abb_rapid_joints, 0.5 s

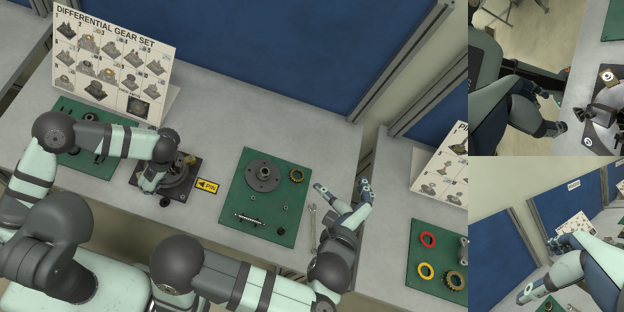R joints 170 -12 -92 107 -80 -6 73, 384 -427 1379, 83 44 -35, 47 -88 -1, 81, tips 13 -10 103, 18 89 104, 3 90 105, -11 90 102. L joints 129 -5 61 89 67 -64 148, 380 -9 1000, 14 -20 -97, 87 -43 21, 32, tips 13 -9 105, 13 -69 105, 5 -36 62, -8 -34 55. Torso joints 715. Base. Camera 33 -221 2039, 45 2 -89, 31 -94 13
T_ROB_R: MoveAbsJ [169.7,-11.5,-91.6,107.3,-80.4,-5.8,73.5], vmax, fine, tool0;
T_ROB_R: g_MoveTo 80.6;
T_ROB_R: Set_thumb [12.5,-10.3,103.3];
T_ROB_R: Set_index [17.8,89.0,104.3];
T_ROB_R: Set_middle [3.3,89.6,105.3];
T_ROB_R: Set_ring [-10.6,89.9,102.2];
T_ROB_L: MoveAbsJ [128.9,-4.8,61.5,88.7,67.3,-64.2,148.3], vmax, fine, tool0;
T_ROB_L: g_MoveTo 31.6;
T_ROB_L: Set_thumb [12.5,-8.7,104.5];
T_ROB_L: Set_index [12.9,-69.4,105.3];
T_ROB_L: Set_middle [5.3,-36.5,62.0];
T_ROB_L: Set_ring [-8.4,-33.9,55.4];
Set_torso [715.2];
Set_base [0.0,0.0,0.0];

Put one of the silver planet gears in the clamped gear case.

T_ROB_R: MoveAbsJ [169.8,-11.5,-91.6,107.3,-80.5,-5.8,73.4], vmax, fine, tool0;
T_ROB_L: MoveAbsJ [117.9,-8.0,61.8,86.7,63.5,-53.9,154.4], vmax, fine, tool0;
T_ROB_L: g_MoveTo 31.4;
T_ROB_L: Set_thumb [12.6,-8.8,104.6];
T_ROB_L: Set_index [13.0,-69.5,105.2];
T_ROB_L: Set_middle [5.3,-36.5,62.1];
T_ROB_L: Set_ring [-8.4,-33.9,55.5];
